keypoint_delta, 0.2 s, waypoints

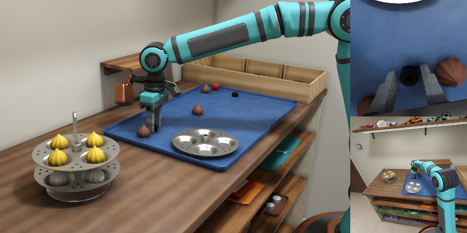R -53 473 1157, 0 100 0, -41 0 -91, 35. Camera 492, 1 35 94, 100 -3 0

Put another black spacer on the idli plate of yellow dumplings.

R500500500485499469514499533
